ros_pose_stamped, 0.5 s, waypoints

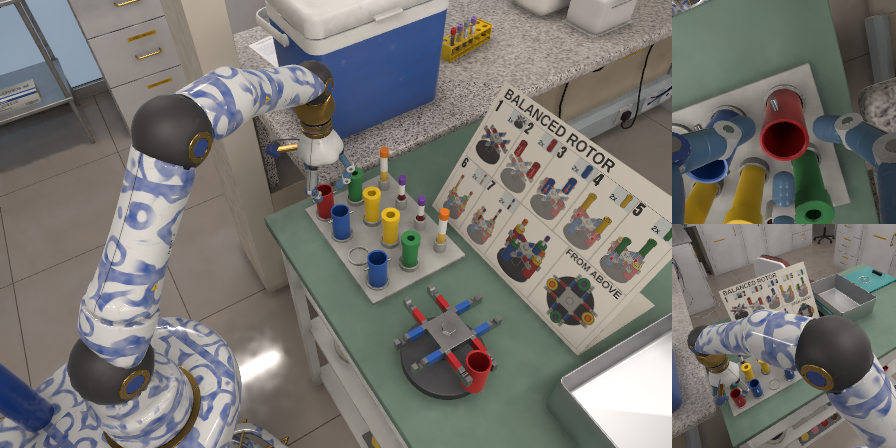R 581 30 975, 0 0 -100, 96 27 0, 48, tips 0 -32 147, 28 16 147, -28 16 147. Camera 8 -484 1741, 50 43 -76, 59 -81 -7
pose: {position: {x: 0.5805, y: 0.0296, z: 0.9755}, orientation: {x: -0.606, y: -0.796, z: 0.000, w: 0.001}}
gripper: {position: 0.0478}
thumb: {thumb_x: 0.0000, thumb_y: -0.0317, thumb_z: 0.1466}
index: {index_x: 0.0277, index_y: 0.0162, index_z: 0.1471}
middle: {middle_x: -0.0278, middle_y: 0.0158, middle_z: 0.1466}

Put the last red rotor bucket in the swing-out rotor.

pose: {position: {x: 0.5799, y: 0.0302, z: 0.9657}, orientation: {x: -0.606, y: -0.795, z: 0.000, w: 0.001}}
gripper: {position: 0.0311}
thumb: {thumb_x: 0.0000, thumb_y: -0.0224, thumb_z: 0.1466}
index: {index_x: 0.0193, index_y: 0.0109, index_z: 0.1468}
middle: {middle_x: -0.0206, middle_y: 0.0121, middle_z: 0.1466}
